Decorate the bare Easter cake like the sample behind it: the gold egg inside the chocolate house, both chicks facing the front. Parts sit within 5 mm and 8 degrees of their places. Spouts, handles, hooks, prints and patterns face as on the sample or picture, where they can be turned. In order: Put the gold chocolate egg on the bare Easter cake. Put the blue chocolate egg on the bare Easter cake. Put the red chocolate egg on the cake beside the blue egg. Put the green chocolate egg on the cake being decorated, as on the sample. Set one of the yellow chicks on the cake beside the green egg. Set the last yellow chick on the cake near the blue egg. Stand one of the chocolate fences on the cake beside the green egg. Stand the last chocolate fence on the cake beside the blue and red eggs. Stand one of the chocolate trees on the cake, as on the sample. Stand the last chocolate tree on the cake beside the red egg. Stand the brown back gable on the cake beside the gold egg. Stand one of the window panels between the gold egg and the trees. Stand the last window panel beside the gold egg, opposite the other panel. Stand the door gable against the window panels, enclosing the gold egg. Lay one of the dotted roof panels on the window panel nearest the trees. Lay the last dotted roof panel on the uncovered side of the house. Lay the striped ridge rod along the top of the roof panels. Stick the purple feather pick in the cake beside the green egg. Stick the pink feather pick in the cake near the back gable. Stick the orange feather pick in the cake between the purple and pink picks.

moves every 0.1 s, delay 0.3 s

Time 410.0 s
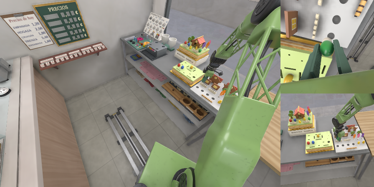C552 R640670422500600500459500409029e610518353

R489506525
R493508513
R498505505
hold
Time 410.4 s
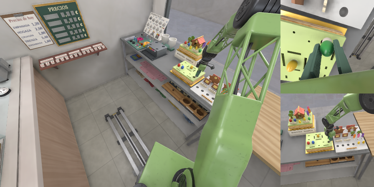C552 R632670439500600500459500409029e603525362

R500500500
hold
hold
R500503500
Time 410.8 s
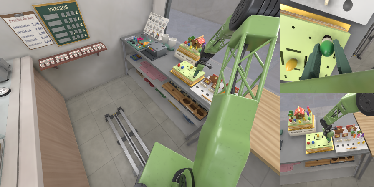C552 R631672442500600500459500409029e602527365

R500507500
R500509500
R500507500
R500506500
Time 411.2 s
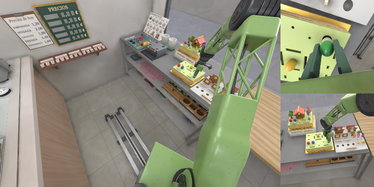C552 R631673442500600500459500409029e602528365

R500507500
R500507500
R500507500
hold
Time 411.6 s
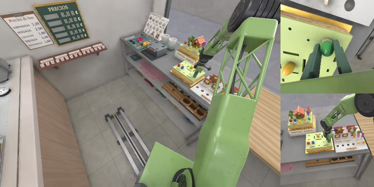C552 R631676442500600500459500409029e603530366

hold
hold
R500500500500500500508
hold
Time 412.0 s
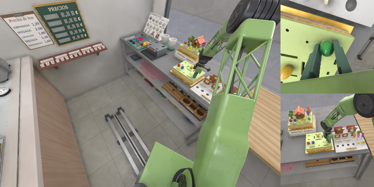C552 R631678442500600500459500409029e603531367

hold
hold
R500497500
R500490500
R500482499
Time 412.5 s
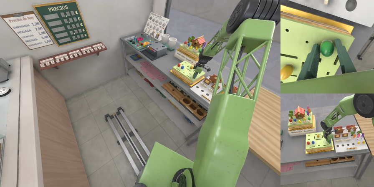C552 R631678442500600500459500409037e603531367

R501475497
R505475491500498500500
R511479481500494500500
R516485471500490500500
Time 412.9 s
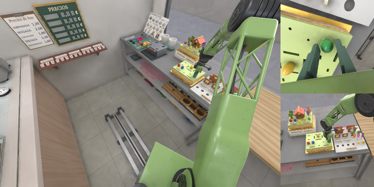C552 R631676442500600500459500409037e602529365

R520490465500486500500
R522493461499482500500
R523497460499480501500
R522499459500480501500
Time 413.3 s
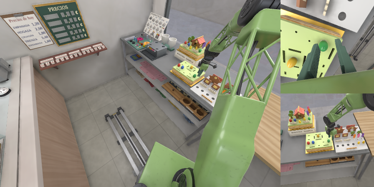C552 R635665434500600500467501406037e604520358

R523501459500481500500
R523502458499481499500
R523505459499481500500
R522506459500481500500
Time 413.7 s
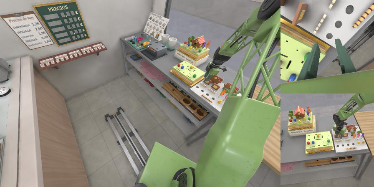C552 R643664419500600500491500400037e611514348

R523507459500480500500
R522509460500480500500
R522512461499481500500
R521514462499483500500
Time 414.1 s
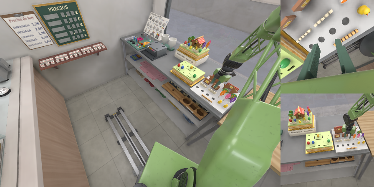C552 R653665401500600500519500402037e618510339

R519517465500486500500
R515518474500491500500
R508516485500495500500
R504511494
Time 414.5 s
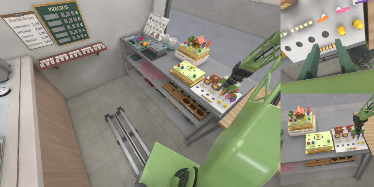C552 R664670382500600500549500413037e627509333

hold
R500501499
hold
hold
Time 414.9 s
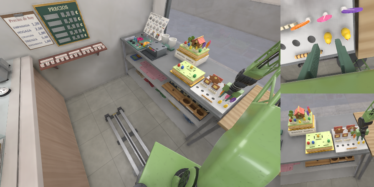C552 R668677374500600500557501418037e634512331

R500506500
R500514500
R500524501
R500528500
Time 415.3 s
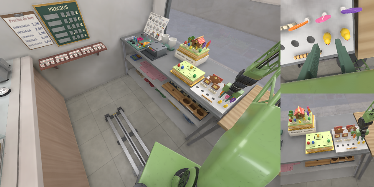C552 R668677374500600500557500418037e634512331

R500524500
R500516500
hold
R500502500
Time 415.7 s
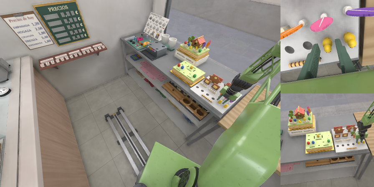C552 R668688374500600500557500418037e637518336

hold
R500500500500500500485
hold
hold
hold
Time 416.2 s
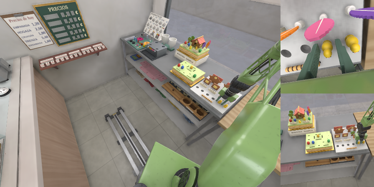C552 R668690374500600500557500418037e639521338

R500497500500500500497
R500492500
R499484500
R499477502
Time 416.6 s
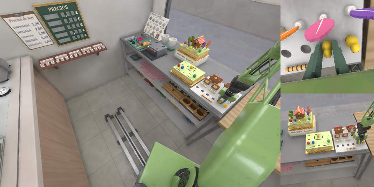C552 R668690374500600500557500418023e639521338

R496472507
R492469515
R486469525
R482471534
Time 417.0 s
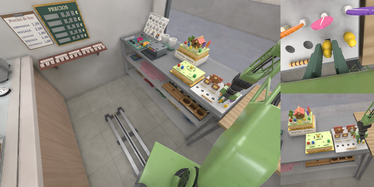C552 R668684374500600500557500418023e636517335

R478475540
R476478544
R475482545
R475486546500499500500
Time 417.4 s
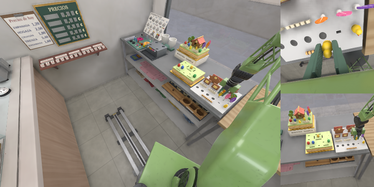C552 R664672382500600500557500418023e627510334

R474489547
R474491547
R474494547
R474496547
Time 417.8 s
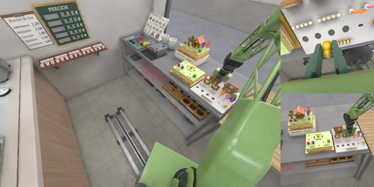C552 R652663403500600500558500418023e616509341

R473500548
R474503548
R475507547
R475511545
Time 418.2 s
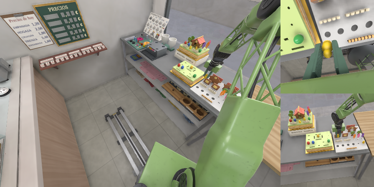C552 R641660424500600500558500418023e607514350

R478516538
R484520529
R490521518
R496518509500499500500
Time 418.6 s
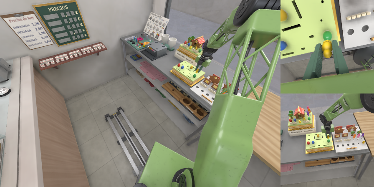C552 R629662444500600500558500418023e600523362

R499511503
R500505501
R499501500
hold
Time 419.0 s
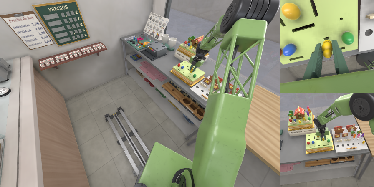C552 R624671453500600499558500419023e598532370

hold
R501504500
R501509500
R500510500
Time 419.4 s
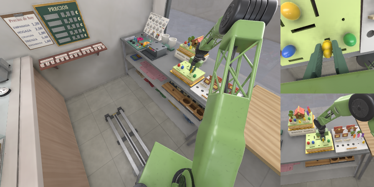C552 R624672453500600500558500419023e598533370

R500508500
R500507500
R500508500
R500509500
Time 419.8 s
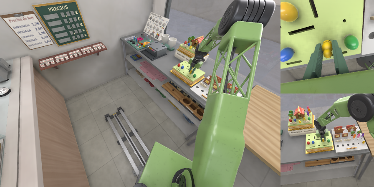C552 R624675453500600500558500419023e598534371

R500510500
R500508500
hold
hold
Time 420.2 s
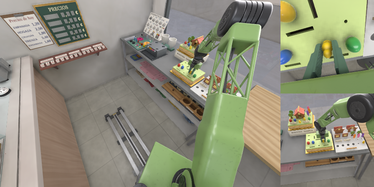C552 R624678453500600500559500419023e599536372

R500502500
R500501500500500500509
hold
hold
hold
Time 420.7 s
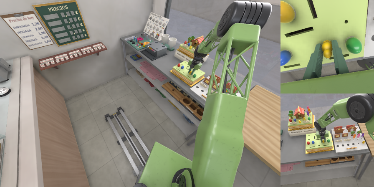C552 R624678453500600500558500419023e599537373

R500498500
R500493501
R501486500
R501479498
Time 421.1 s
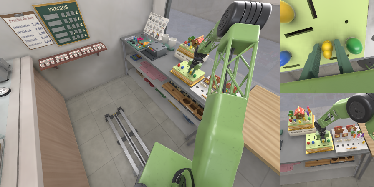C552 R624679453500600500558500419032e599537373

R503476495500500500504
R508478485
R515483474
R522487463
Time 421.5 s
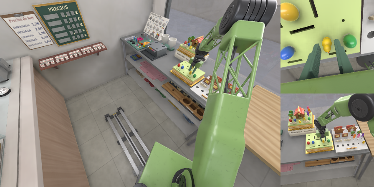C552 R625672453500600500559500419032e598533371

R526491455500501500500
R527494452
R527496451
R528499451
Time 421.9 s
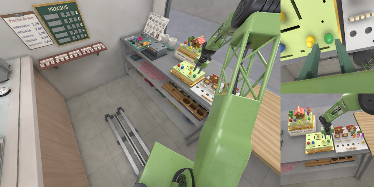C552 R632665440500600500558500419036e601524362

R528500451
R528502451
R528503451
R528505451
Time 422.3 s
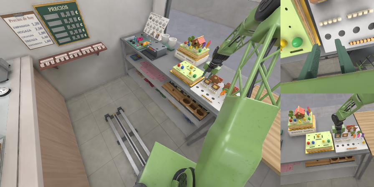C552 R643664422500600500558500418036e609515351

R527506451
R527507451
R527507452
R527510453500501500500
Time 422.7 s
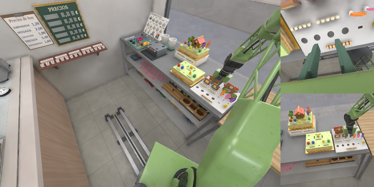C552 R655665401500600500558500418036e618510340

R527513453
R524515457
R520516465499500500500
R513516477
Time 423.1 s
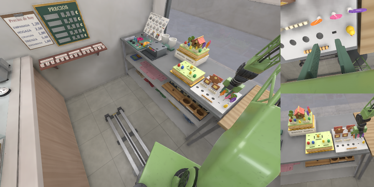C552 R666669380500600501557501418036e628508330

R507513488
R502507496
hold
hold
